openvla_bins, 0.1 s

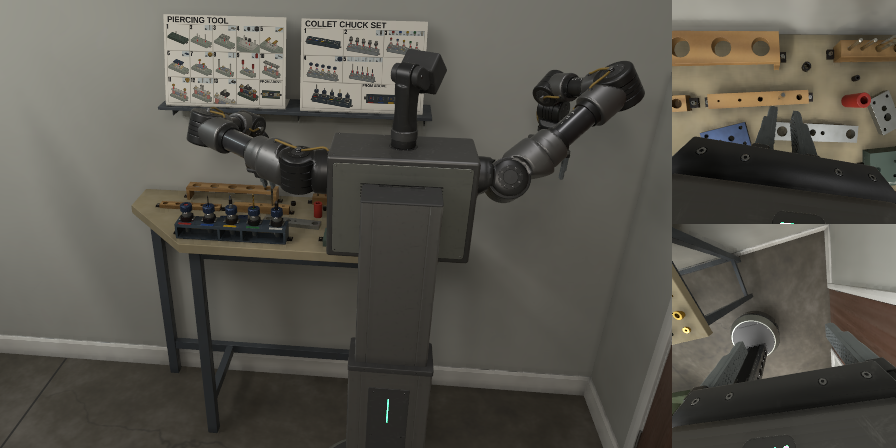R 640 -155 1925, -1 89 46, 100 6 -8, 110. L -240 -143 2219, 13 63 77, 94 17 -30, 20. Base. Camera 1032, 1 -89 -46

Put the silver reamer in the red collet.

128 128 128 128 128 128 255 128 131 132 128 128 128 45 128 128 128
